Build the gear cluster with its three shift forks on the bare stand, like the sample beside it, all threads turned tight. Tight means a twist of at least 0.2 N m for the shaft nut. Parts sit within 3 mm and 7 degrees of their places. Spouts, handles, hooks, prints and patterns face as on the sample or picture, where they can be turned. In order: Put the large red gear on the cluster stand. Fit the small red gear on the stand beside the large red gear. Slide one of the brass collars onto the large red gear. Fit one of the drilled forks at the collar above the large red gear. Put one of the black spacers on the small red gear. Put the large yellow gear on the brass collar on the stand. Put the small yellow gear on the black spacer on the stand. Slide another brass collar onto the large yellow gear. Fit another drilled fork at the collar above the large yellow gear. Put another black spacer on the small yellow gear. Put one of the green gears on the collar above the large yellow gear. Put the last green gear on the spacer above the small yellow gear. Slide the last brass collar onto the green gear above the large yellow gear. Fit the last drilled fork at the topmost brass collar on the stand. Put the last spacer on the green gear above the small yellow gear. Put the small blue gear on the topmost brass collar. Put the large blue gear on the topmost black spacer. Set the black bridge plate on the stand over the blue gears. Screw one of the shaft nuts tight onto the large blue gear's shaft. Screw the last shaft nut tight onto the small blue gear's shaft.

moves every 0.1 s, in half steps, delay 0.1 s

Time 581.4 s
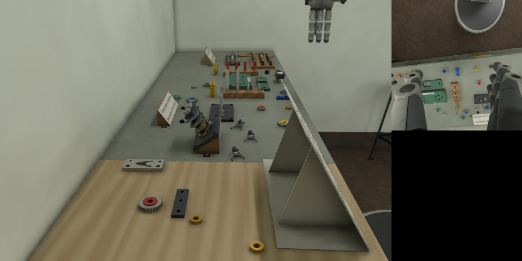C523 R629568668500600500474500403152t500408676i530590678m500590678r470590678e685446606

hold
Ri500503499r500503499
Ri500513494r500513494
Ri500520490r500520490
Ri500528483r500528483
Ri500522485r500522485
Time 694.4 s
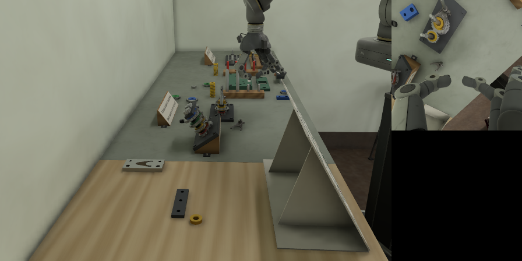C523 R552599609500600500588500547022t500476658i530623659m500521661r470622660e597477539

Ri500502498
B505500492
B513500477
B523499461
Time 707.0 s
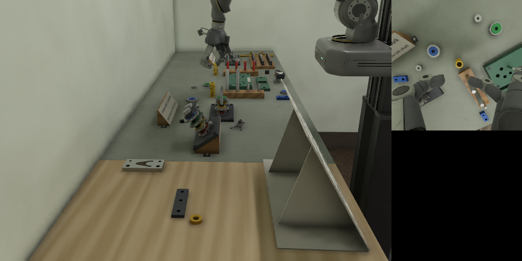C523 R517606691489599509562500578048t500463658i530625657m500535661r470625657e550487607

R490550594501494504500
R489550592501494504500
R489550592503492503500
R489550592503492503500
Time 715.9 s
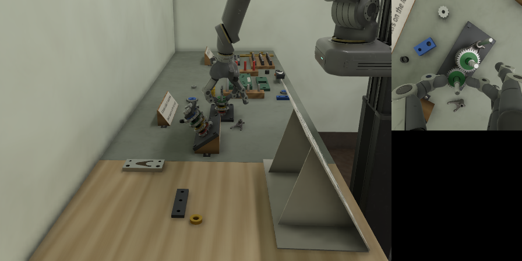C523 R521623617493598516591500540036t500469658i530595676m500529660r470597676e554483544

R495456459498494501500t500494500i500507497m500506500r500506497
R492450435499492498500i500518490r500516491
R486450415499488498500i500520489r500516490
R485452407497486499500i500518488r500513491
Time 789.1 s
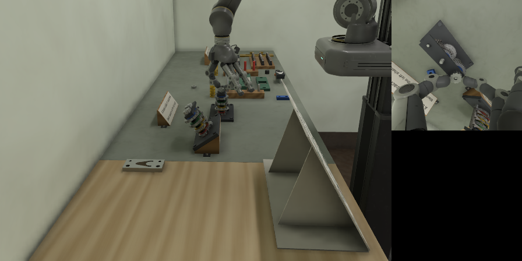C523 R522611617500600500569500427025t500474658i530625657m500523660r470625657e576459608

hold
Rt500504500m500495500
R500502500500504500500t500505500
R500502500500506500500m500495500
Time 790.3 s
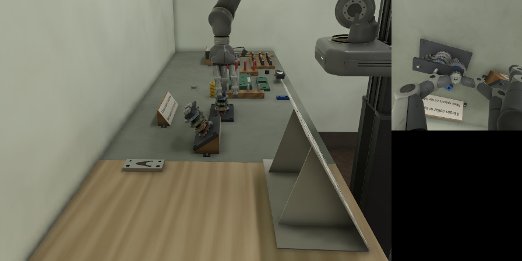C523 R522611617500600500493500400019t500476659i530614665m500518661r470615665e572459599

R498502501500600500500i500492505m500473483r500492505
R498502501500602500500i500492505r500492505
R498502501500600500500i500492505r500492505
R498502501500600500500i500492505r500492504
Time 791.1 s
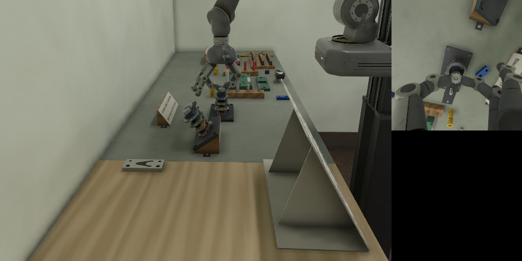C523 R521611618500600500400500507019t500477659i530597675m500519661r470599675e566461584

R501502502500600500500
R501502502500600500500e482514455
R501502502500600500500
R501502502502600499500
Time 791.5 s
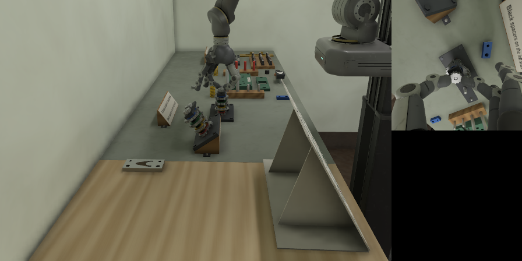C523 R522611618500600499434501575019t500476659i530595676m500519661r470596676e563464575

R503502501502600499500
R502502499502600499500
R502502499500602500500
R502502499500600500500
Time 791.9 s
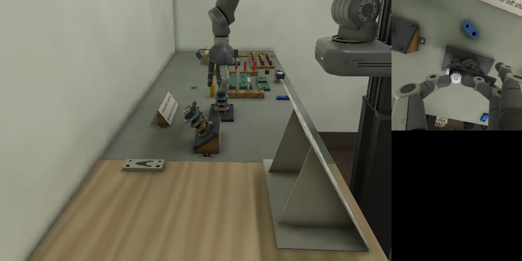C523 R522611618500600500506500600019t500477659i530595676m500519661r470596676e560468565

R502502499502600499500e483532446
R502502499502600499500
R502502499500602500500
R502502499500602500500
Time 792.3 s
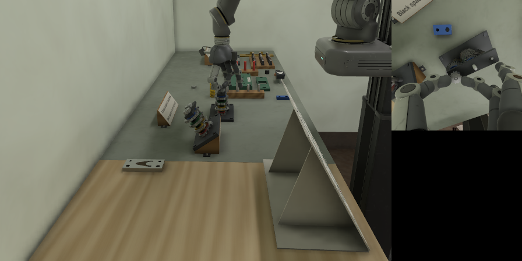C523 R522611618500600500574500567019t500477659i530595676m500519661r470596676e556475554

R502502499500600500500
R501502497499600498500e484550448
R501502497499600498500
R501502497502600499500
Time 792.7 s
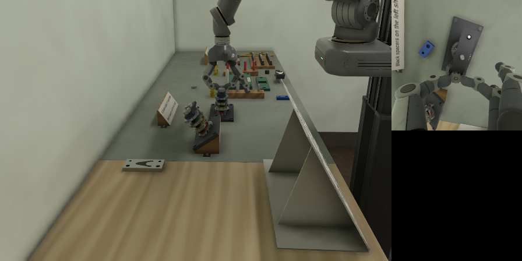C523 R522611617500600500600500495019t500477659i530595676m500519661r470596676e553485543

R499502498500602500500
R499502498499598498500
R499502498499584498500
R500502500500566500500
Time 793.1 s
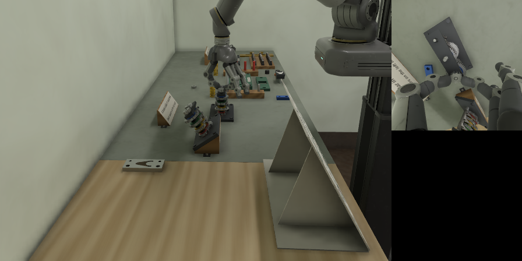C523 R522611617500600500572500430019t500476659i530595676m500519661r470596676e551495535

R500502500500536500500
hold
hold
R500500500500500500500t500514492m500479488r500499500
R500498500500496500500t500505498m500492497
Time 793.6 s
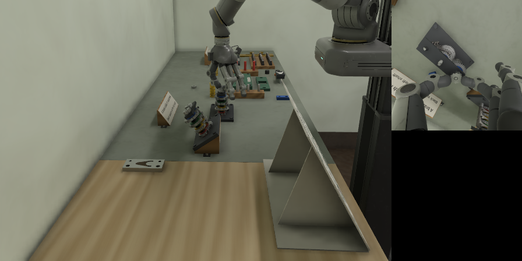C523 R522611617500600500559500419019t500477659i530595676m500519661r470596676e551498533

R501498502500472500500t500499500m500501500r500501500
R501498502500446500500t500498500m500502500r500501500
R501498502500420500500t500496500m500504500
R501498502500402500500i500507497m500505500r500506497
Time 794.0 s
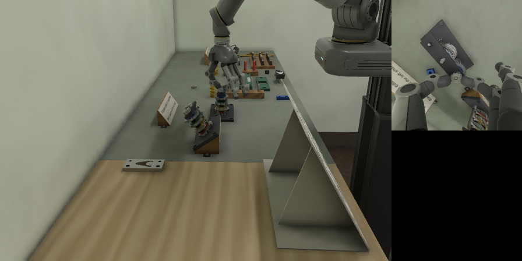C523 R522611617500600500580500440020t500476659i530595676m500519661r470596676e552491537

R500500500500394500500t500499499i500518490r500516491
R500500500500392500500i500520488m500502499r500517490
R500500500500392500500t500501499i500518488m500500499r500516490
R501498502500394500500i500513490r500513490
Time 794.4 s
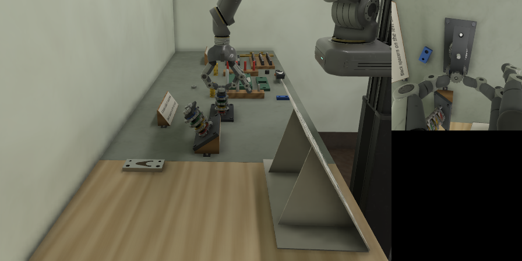C523 R522611617500600500599500517026t500474658i530612667m500523661r470611668e555480547

R501498502500394500500t500501500i500509493r500511491
R499500503500394500500i500506495
R498500501500394500500
R500500500500394500500r500502498e513470544
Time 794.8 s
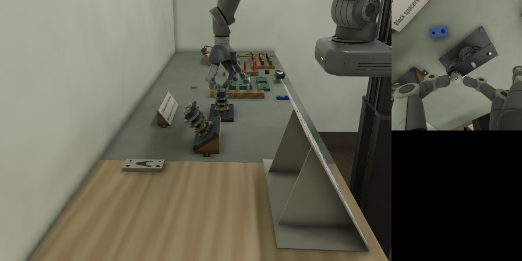C523 R522611618500600500554500584025t500475658i530623658m500523660r470623658e558471559

R500498500500394500500i500501499
R500500500500394500500
R498500501500392500500
R498498501500394500500
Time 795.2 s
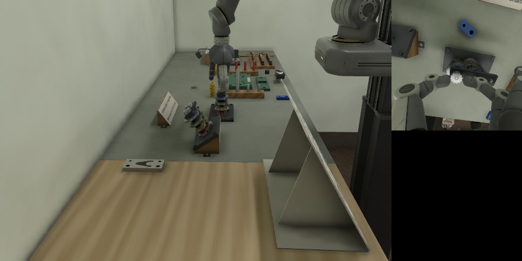C523 R522611618500600500475500597025t500475658i530624657m500523660r470624657e561465570

R500498500500394500500
R500500500500394500500
R500500500499394498500
R499500498499394498500
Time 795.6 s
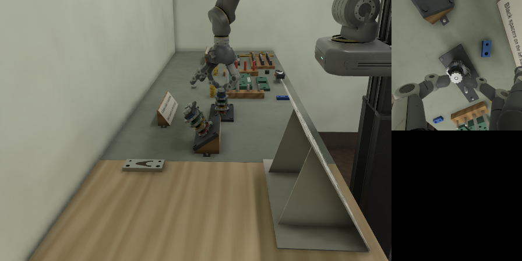C523 R522611618500600500412500547025t500475658i530624657m500523660r470625657e565461580

R499500498500394500500e514492535
R502500499500394500500
R502500499500394500500
R500500500498394501500
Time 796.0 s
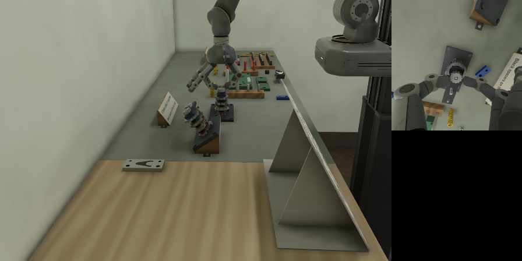C523 R522611617500600500406500467025t500475658i530624657m500523660r470625657e568460588

R500500500500394500500
R502500499500394500500
R501500497500394500500
R500500500500394500500e511500532
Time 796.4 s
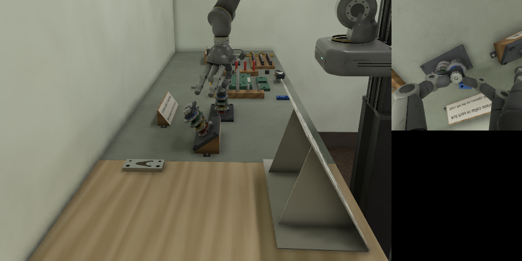C523 R522611617500600500461500408025t500475658i530624657m500523660r470625657e572459598

R501500502500394500500
R502500499499398498500
R502500499500414500500
R500500500500432500500
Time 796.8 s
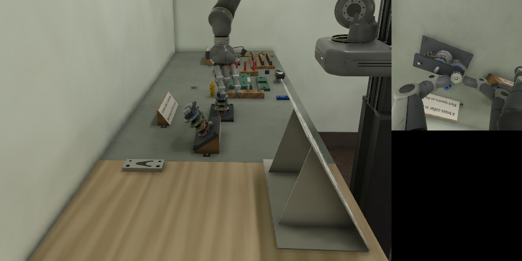C523 R522611617500600500538500408025t500475658i530624657m500523660r470625657e574459605

R502500499500450500500
R502502499500466500500
R502502499500482500500
R500500500
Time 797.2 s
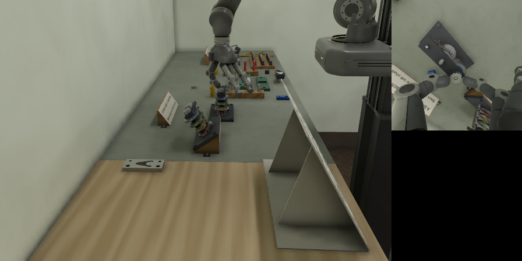C523 R522611617500600500568500426025t500475658i530624657m500523660r470625657e575459607

hold
hold
R500500500500504500500t500504500m500496500
R500502500500506500500t500505500m500495500
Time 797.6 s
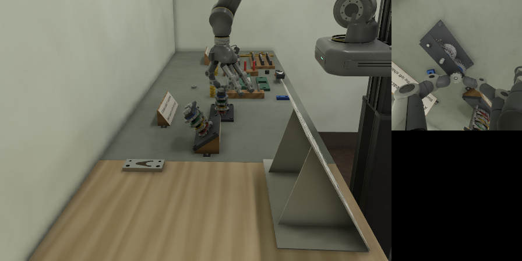C523 R522611617500600500567500426024t500475658i530624657m500523660r470625657e575459607

R500502500500508500500m500495500
R502502499500512500500t500499500m500495500
R502500499500532500500t500502498m500495498r500499501
R500500500500554500500t500509495i500495504m500486493r500494505
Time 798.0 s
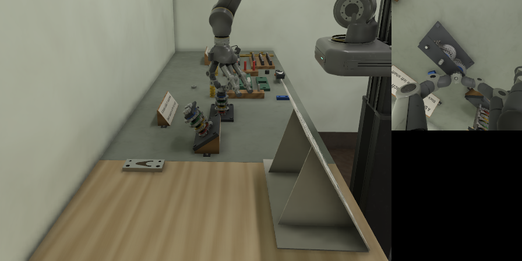C523 R522611617500600500557500418019t500476659i530624657m500519661r470624657e575459606

R497500499500576500500t500516491i500493506m500478486r500493506e488500470
R497500499500594500500t500517490i500492506m500475484r500492506
R497500499500600500500t500518490i500492506m500474484r500492506
R497500499500600500500i500492506r500492506
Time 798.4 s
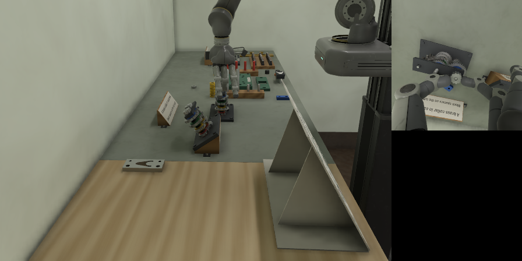C523 R522611617500600500493500400019t500476659i530616663m500519660r470616664e572459599

R498502501500600500500i500492505r500492505e484502463
R498502501500602500500i500492505m500474483r500492505
R498502501500602500500i500492505r500492505
R498502501500600500500i500492505r500492505
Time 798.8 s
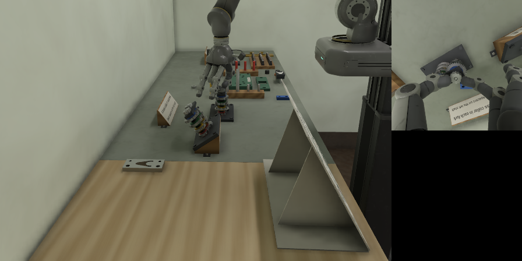C523 R522611617500600500424500435019t500476659i530607670m500519661r470606670e569460591

R499502503500600500500i500492504r500492505
R499502503501600502500i500492504r500492504e485508461
R499502503501600502500i500493504
R499502503500600500500
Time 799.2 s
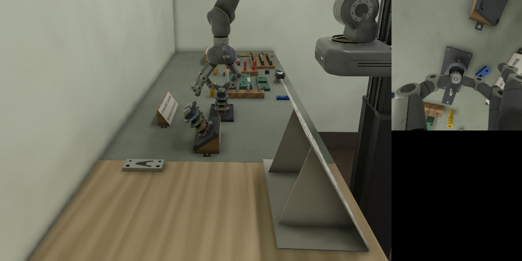C523 R521611617500600500400500506019t500476659i530597675m500519661r470597675e566461583

R499502503500602500500r500497501
R501502502500600500500
R501502502500600500500
R501502502502600499500e483518451
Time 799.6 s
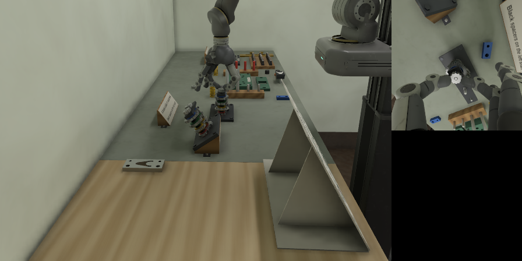C523 R521611618500600499434501575019t500476659i530595676m500519661r470594676e563464575

R503502501502602499500
R503502501502602499500
R503502501500600500500
R503502501500600500500e484528448
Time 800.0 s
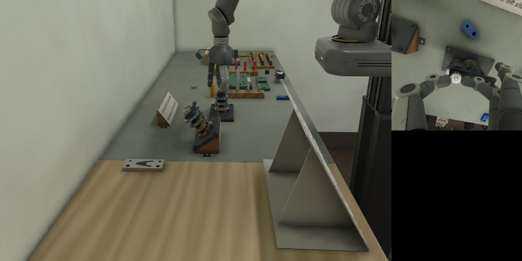C523 R522611618500600499506501600019t500476659i530595677m500519661r470595676e559468565

R503502501502600499500
R502502499502600499500
R502502499500600500500
R502502499500600500500
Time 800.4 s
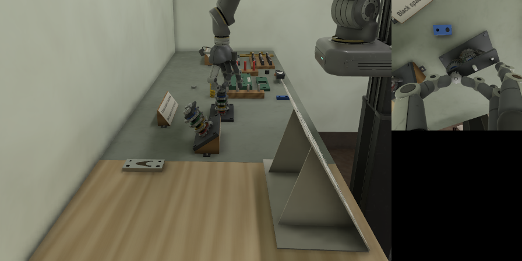C523 R522611618500600500574501567019t500476659i530595676m500519661r470594676e556475554

R502502499501602497500
R501502497501602497500
R501502497500600500500
R501502497500600500500
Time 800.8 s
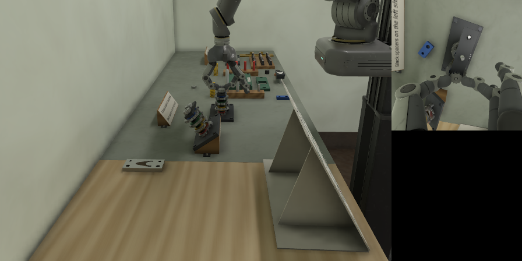C523 R522611618500600500600500495019t500477659i530595676m500519661r470594676e553485543

R501502497499602498500
R499502498499598498500
R499502498500584500500
R499502498500564500500e494542472
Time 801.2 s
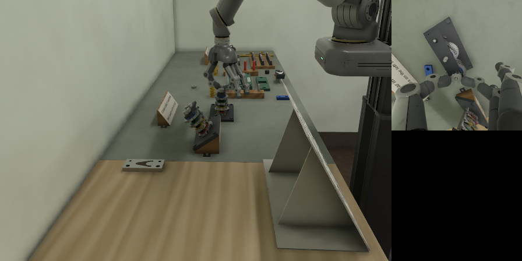C523 R522611617499600500571500430019t500477659i530595676m500519661r470594676e551495536

R499502498499536498500
hold
R499502498500500500500
hold
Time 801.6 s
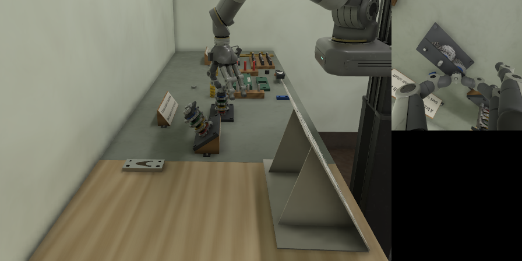C523 R522611617500600500559500419019t500477659i530595676m500519661r470594676e551498533

hold
R500500500t500514493m500479488
R498498501499494498500t500505498m500492497
R498498501499472498500t500499500m500501500
R500498500500446500500t500497500m500502500
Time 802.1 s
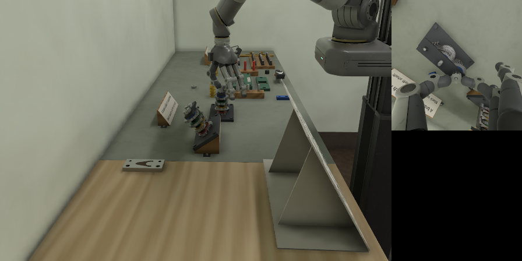C523 R522611617500600500562500422019t500477659i530595676m500519661r470594676e551497534

R501498502500420500500t500496500m500504500
R501500502500400500500i500505497m500504500r500506497
R501500502500392500500t500499499i500517491m500503499r500517491
R501500502500394500500i500517490r500520489
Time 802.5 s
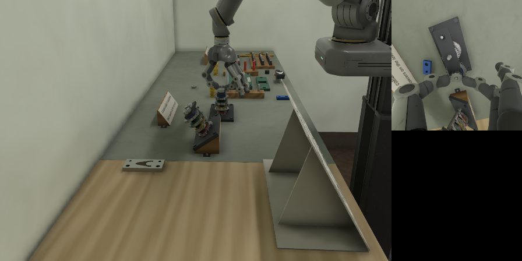C523 R522611617500600500597500476026t500473659i530597675m500523661r470597675e553487542

R501498502500394500500t500501499i500516490r500519488
R500498500500392500500i500512491r500514489
R500500500500394500500i500512491r500510492
R500500500500394500500i500508493
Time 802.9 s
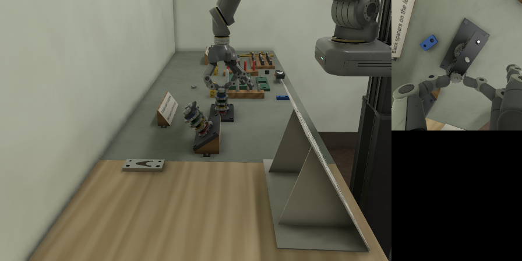C523 R522611618500600500583500555026t500474658i530617663m500523660r470619661e556476552

R499498503500392500500i500505495
R499498503500394500500r500501499
R500500500500394500500
R500500500499394498500e514476546
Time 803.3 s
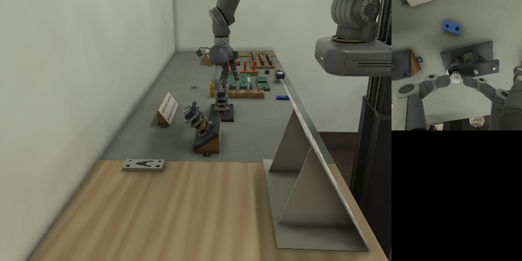C523 R522611618500600500516500599026t500474658i530624657m500523660r470624658e560468564

R500500500499394498500
R498500501500394500500
R500500500498394501500
R499498498498394501500
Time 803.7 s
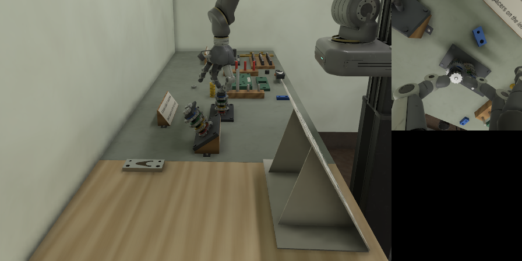C523 R522611618500600500438500579026t500474658i530624657m500523660r470624657e563463575

R499498498500394500500e515488537
R500500500500394500500
R499500498500394500500
R500500500500394500500
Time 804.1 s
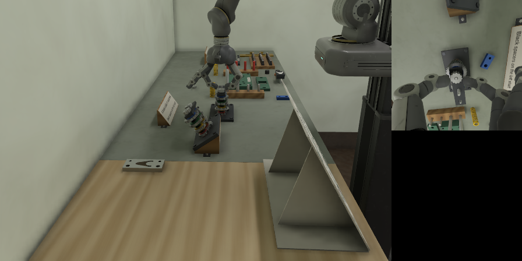C523 R521611617500600500400500508026t500474658i530624657m500523660r470624657e567461584

R502500499499394498500
R500500500500394500500
R500500500500394500500
R502500499500394500500
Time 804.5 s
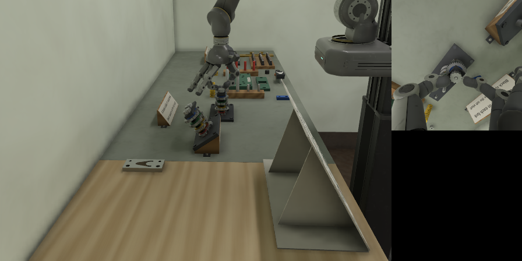C523 R521611617500600500427500432026t500474658i530624657m500523660r470624657e570459593

R502500499500394500500e512498532
R502500499500394500500
R502500499500394500500
R501500502500396500500
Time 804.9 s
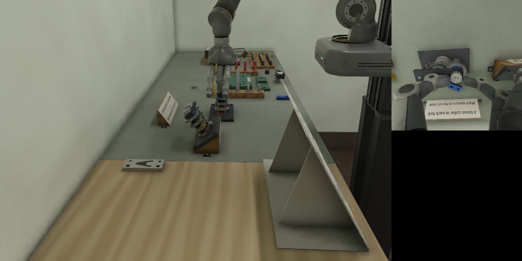C523 R522611617500600500501500400026t500474658i530624657m500523660r470624657e573459601

R500500500499414498500
R500500500499432498500
R502500499500450500500
R502502499498466501500
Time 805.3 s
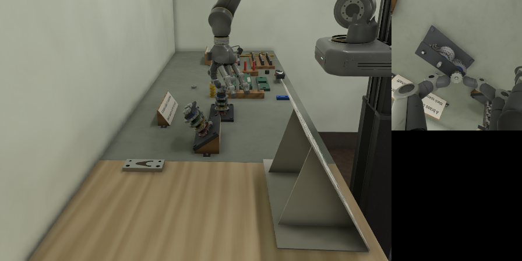C523 R522611617500600500559500419026t500474658i530624657m500523660r470624657e575459607

R501502497498482501500
R500500500
hold
hold
